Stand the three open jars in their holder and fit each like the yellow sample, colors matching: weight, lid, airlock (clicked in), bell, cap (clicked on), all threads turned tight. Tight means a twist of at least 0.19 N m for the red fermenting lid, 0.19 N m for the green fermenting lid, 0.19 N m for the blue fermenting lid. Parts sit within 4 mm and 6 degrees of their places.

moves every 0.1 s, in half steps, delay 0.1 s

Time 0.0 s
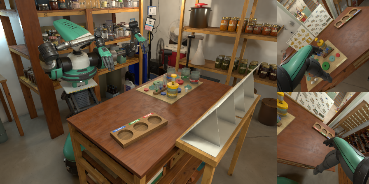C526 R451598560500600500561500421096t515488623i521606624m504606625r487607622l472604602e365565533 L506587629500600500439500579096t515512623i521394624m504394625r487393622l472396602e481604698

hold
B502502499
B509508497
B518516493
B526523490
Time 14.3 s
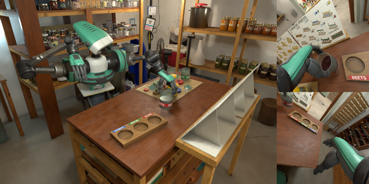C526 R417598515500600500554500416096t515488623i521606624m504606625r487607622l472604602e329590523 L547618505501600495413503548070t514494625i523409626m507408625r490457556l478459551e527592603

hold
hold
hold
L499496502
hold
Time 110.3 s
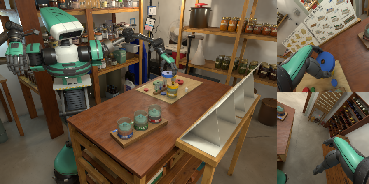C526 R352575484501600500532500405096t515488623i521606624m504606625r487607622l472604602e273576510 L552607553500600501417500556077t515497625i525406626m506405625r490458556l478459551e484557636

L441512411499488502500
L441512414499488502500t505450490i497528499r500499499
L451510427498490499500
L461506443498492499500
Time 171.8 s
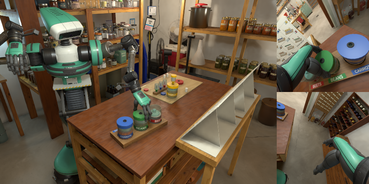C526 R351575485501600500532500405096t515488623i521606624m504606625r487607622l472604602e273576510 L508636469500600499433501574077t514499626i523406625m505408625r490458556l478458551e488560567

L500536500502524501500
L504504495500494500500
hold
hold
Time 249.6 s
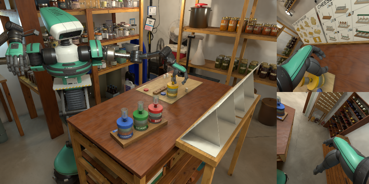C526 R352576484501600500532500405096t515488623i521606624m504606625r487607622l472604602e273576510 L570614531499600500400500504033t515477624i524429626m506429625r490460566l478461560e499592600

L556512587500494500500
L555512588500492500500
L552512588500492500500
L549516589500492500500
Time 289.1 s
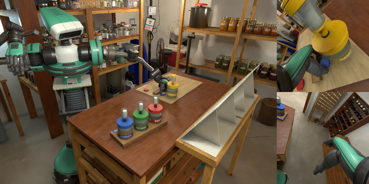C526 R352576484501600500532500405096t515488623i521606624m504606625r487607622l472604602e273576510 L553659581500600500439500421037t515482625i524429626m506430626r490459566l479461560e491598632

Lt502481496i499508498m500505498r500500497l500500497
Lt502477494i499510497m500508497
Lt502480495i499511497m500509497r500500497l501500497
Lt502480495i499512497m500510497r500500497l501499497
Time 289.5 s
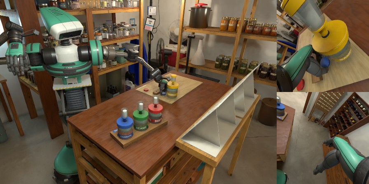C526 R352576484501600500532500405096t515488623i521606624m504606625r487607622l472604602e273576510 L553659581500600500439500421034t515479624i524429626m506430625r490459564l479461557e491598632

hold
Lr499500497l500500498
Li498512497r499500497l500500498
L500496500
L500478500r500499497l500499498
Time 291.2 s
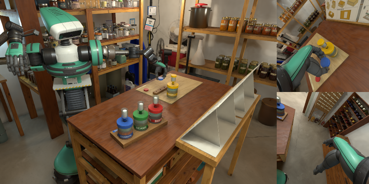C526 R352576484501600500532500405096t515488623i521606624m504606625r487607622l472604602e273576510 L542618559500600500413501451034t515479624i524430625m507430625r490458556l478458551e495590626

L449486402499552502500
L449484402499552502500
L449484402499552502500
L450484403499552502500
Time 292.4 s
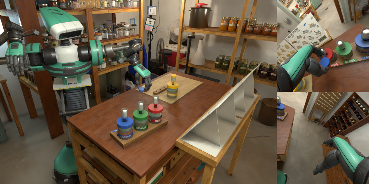C526 R352576484501600500532500405096t515488623i521606624m504606625r487607622l472604602e273576510 L510608497500600501419499558034t515479624i524430625m507430625r490458556l478458551e498568594

L450484403497552503500e476462431
L450486403497550503500
L451486401497550500500e466478424
L454496404497550500500e463488421
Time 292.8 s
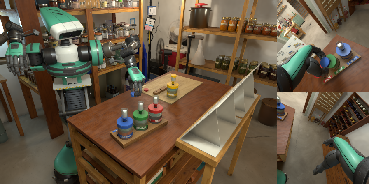C526 R352576484501600500532500405096t515488623i521606624m504606625r487607622l472604602e273576510 L497604473500600501452499587034t515479624i524430625m507430625r490458556l478458551e493560579

L458506412497546500500
L469518434496534502500
L483522458496520502500
L495514481497508500500
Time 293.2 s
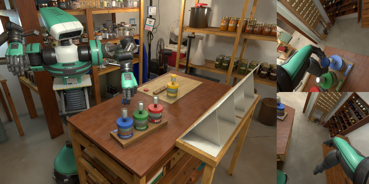C526 R351576484501600500532500405096t515488623i521606624m504606625r487607622l472604602e273576510 L488605454500600501483499599034t515479624i524430625m507430625r490458556l478458551e485560562

hold
hold
hold
hold
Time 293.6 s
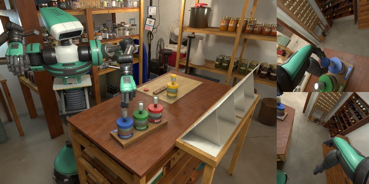C526 R352576484501600500532500405096t515488623i521606624m504606625r487607622l472604602e273576510 L487607452500600500487500599034t515479624i524430625m507430625r490458556l478458551e485561560

L500500500
L500506497
L499514494
L501522493
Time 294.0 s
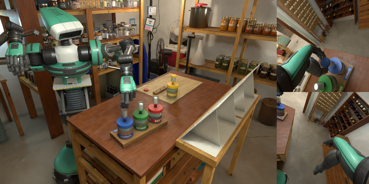C526 R352576484501600500532500405096t515488623i521606624m504606625r487607622l472604602e273576510 L487608452500600500487500599034t515479624i524430625m507430625r490458556l478458551e485562560

L499526494
L498524499
L499516502
L500514503t502490499i499506499m500505499
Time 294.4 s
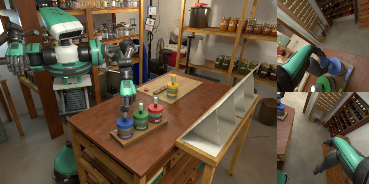C526 R352576484501600500532500405096t515488623i521606624m504606625r487607622l472604602e273576510 L487612450500600500487500599034t515478624i524430625m507430625r490458556l478458551e484563559

Lt501500500i500500501m500501500
Lt500501500i500499500m500499500
Lt500502500i500499500m500499500
Lt500501500i500498500m500498500
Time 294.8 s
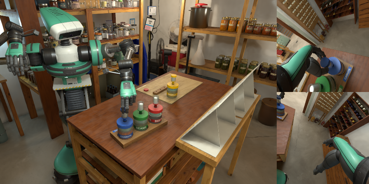C526 R352576484501600500532500405096t515488623i521606624m504606625r487607622l472604602e273576510 L487614450500600500487500599037t515481624i524428626m507429625r490458556l478458551e485564559

Lt500502500i500497500m500497500
Lt500505500i500494500m500493500r500501504l500501503
Lt500504500
Lt500502500r500503504l501502506
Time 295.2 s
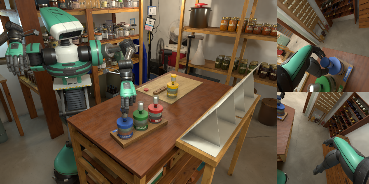C526 R351576484501600500532500405096t515488623i521606624m504606625r487607622l472604602e273576510 L487614451500600500487500599045t515484624i524424626m507424625r490459558l478459552e485564559

Li499499500r500501505l500501504
Ll500500503
Lr500499503l500500502
Lr500500502
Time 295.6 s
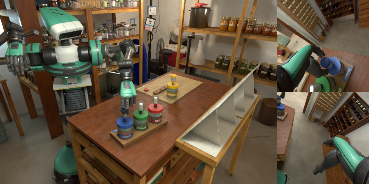C526 R352576484501600500532500405096t515488623i521606624m504606625r487607622l472604602e273576510 L487614451500600500487500599049t515485624i523422626m507421625r490460564l478460558e485564559

Lr500500502
L500492500l501500501
L500476500
L498470499t500494500i500506500m500506500l500500501
L496478499500502500500t500489500i500512500m500511500
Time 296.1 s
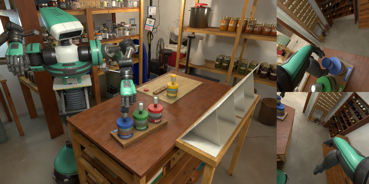C526 R352576484501600500532500405096t515488623i521606624m504606625r487607622l472604602e273576510 L487611451500600500487500599048t515485624i523422626m507422625r490460566l479460559e484563559

L497488500t500488500i500513500m500512500
Lt500489500i500507500
L500498500t500497500i500505499m500506500
Lt500497500i500505500m500505500
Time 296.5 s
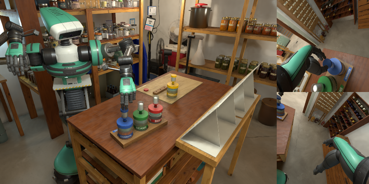C526 R352576484501600500532500405096t515488623i521606624m504606625r487607622l472604602e273576510 L487609451500600500488500599024t515473624i523434626m507434625r490460566l478461559e484562559

Lt500497500i500504500m500504500
Lt500496500
Lt500498499i500502499m500502499
Lt501492498i500505498m499505498r500500498l501500499
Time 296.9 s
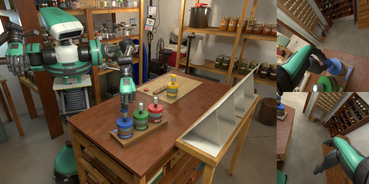C526 R352576484501600500532500405096t515488623i521606624m504606625r487607622l472604602e273576510 L487609451500600500487500599016t515469624i524439626m507438625r490460566l478461559e484562559

Lt500499500i501500500m499500500r499500500l501500500
Li500498501m500499501r500500501
Lr500500501
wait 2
L500502500
L500506500
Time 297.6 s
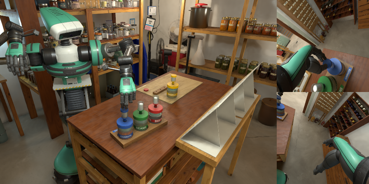C526 R352576484501600500532500405096t515488623i521606624m504606625r487607622l472604602e273576510 L487609451500600500487500599013t515467624i524439626m506439625r490460566l479461559e484562559

L499508502
L499510502
L500510500
L500512500
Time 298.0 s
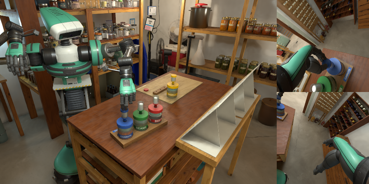C526 R352576484501600500532500405096t515488623i521606624m504606625r487607622l472604602e273576510 L487611451500600500487500599013t515467624i524439626m506439625r490460566l479461559e484563559

L502514501
L502520501
L502524501
L502530501m500499500
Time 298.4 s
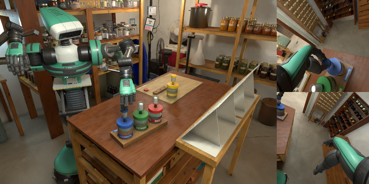C526 R351576485501600500532500405096t515488623i521606624m504606625r487607622l472604602e273576510 L487611450500600499487501599013t515467624i523439626m506440625r490460566l479461559e484563559

L502534501
L502536501i501500499
L503542500
L501546498t500500501
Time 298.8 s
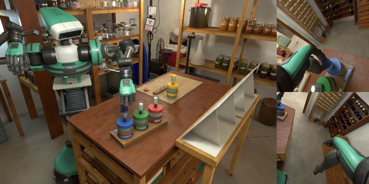C526 R351576485501600500532500405096t515488623i521606624m504606625r487607622l472604602e273576510 L486611451500600498487502599013t515467624i523439625m506439625r490460566l479461559e484563559

L504504495503500500500t500497500i499501500m500501500
L504504495t501491497i499504499m500505498r500500498l500500498
Lt502485495i498508498m499508497r500500497
Lt502485495m499508497r500500497l500500497
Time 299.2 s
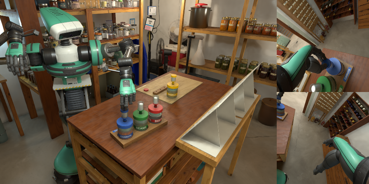C526 R351576484501600500532500405096t515488623i521606624m504606625r487607622l472604602e273576510 L487611450500600500487500599009t515464624i523441625m506440624r490460566l479461559e484563559

Li499505499r500500497
Lm500502499r500500497l501499498
L499500502t499513504i501493502m501493503r500500502l500501503
L500494503i502492502r500499504l500501504
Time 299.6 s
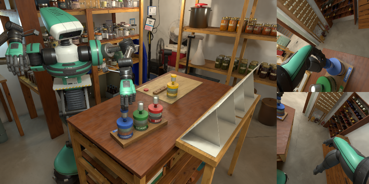C526 R351576484501600500532500405096t515488623i521606624m504606625r487607622l472604602e273576510 L487611450500600499487501599000t516454621i523445624m505447622r490460562l479460556e484563559

L499490502i502491502
L500490500i501495501r500500502
Li500501500
hold
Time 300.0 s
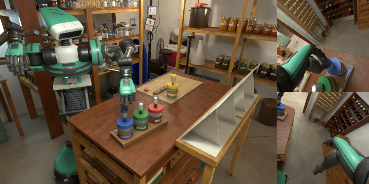C526 R352576484501600500532500405096t515488623i521606624m504606625r487607622l472604602e273576510 L487610451500600499487501599013t515466624i524437626m506440625r490459566l479461560e484562559

hold
L502482507503498500500t500504500i499497500m500495500
L506464521t500510500i500491500m500490500
L514462553500494500500t500515500i500486500m500485500
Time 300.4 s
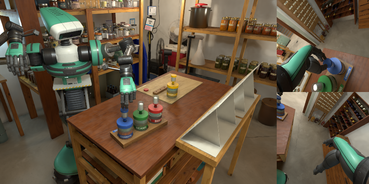C526 R352576484501600500532500405096t515488623i521606624m504606625r487607622l472604602e273576510 L487609451500600500487500599015t515468624i524438626m506439625r490460566l479461560e484562559

L523472586500488500500t500517500i500484500m500484500
L529488604500486500500
L534500607500486500500m500494500
L537506607500486500500
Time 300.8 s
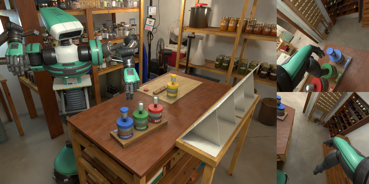C526 R351576484501600500532500405096t515488623i521606624m504606625r487607622l472604602e273576510 L491603467500600500479500598050t515485625i524421626m506421625r490460566l479461560e491558575

L538508606502486501500
L538508606502484501500
L541506605503484500500
L544506605503486500500
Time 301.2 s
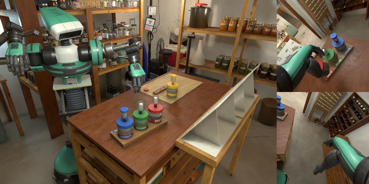C526 R352576484501600500532500405096t515488623i521606624m504606625r487607622l472604602e273576510 L500605493500600499467501594054t515488624i524419626m506419625r490460566l479461560e498566598

L545508603503486500500
L546508602503484500500
L549506602503484500500e484586567
L552506601501486498500e475578565
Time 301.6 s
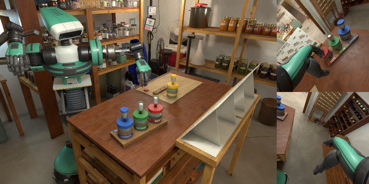C526 R352576484501600500532500405096t515488623i521606624m504606625r487607622l472604602e273576510 L508607513500600499458501591054t515488624i524419626m506419625r490460566l479461560e498583616

L553508603501486498500
L555508601503484500500
L556506599503484500500
L559506599503484500500
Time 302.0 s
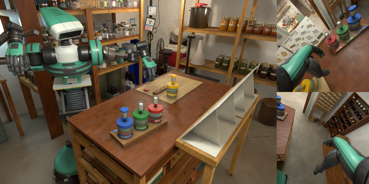C526 R352576484501600500532500405096t515488623i521606624m504606625r487607622l472604602e273576510 L520609537500600499447501585054t515488624i524419626m506419625r490460566l479461560e491600629

L560508598503484500500
R500500500 L563506597503484500500e470530530
L564506596501484498500e473522527
L564508596501486498500e475516524
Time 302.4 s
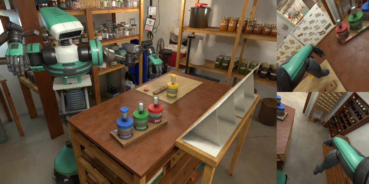C526 R352576484501600500532500405096t515488623i521606624m504606625r487607622l472604602e273576510 L533610558500600499438500578054t515488624i524419626m506419625r490460566l479461560e484610636

L564506593503486500500e482514516
L565506591503484500500e487510510
L567508588500484500500e491506508
L567518585500486500500e491504508
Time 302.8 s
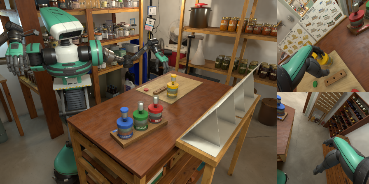C526 R352576484501600500532500405096t515488623i521606624m504606625r487607622l472604602e273576510 L547612578500600500429500571054t515488624i524419626m506419625r490460566l479461560e480613640

L565530581501486498500e491504508
L562548573501486498500e488508508
L558564568501488498500e487512507
L556572564501488498500e489512504
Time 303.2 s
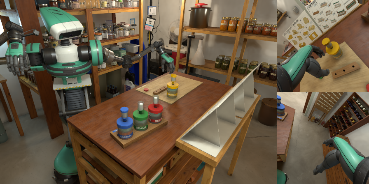C526 R352576484501600500532500405096t515488623i521606624m504606625r487607622l472604602e273576510 L559619594499600499423500564054t515488624i524419626m506419625r490460566l479461560e478614641

L555572563501488498500e494508501
L558572562501490498500e500504497
L559572561501490498500
L557570559500488497500
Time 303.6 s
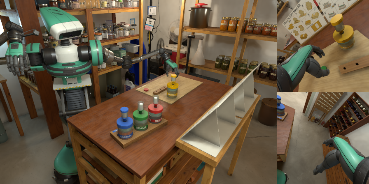C526 R352576484501600500532500405096t515488623i521606624m504606625r487607622l472604602e273576510 L573637609499600500418499557054t515488624i524419626m506419625r490460566l479461560e477616641

L554566554500490497500
L543552540501492498500
L528536526501494498500
L514518511
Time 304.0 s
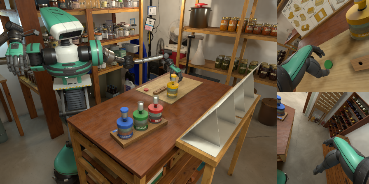C526 R352576484501600500532500405096t515488623i521606624m504606625r487607622l472604602e273576510 L583650620499600500414499551054t515488624i524419626m506419625r490460566l479461560e481614638

hold
hold
hold
L498514499
